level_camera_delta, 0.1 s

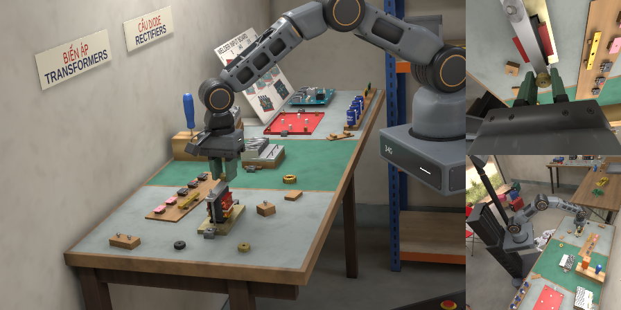R -77 543 1407, -1 100 0, -90 -1 44, 26. Base. Camera 644, -4 33 94, 99 10 0

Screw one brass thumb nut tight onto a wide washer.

R500499500500535500522 B500500500
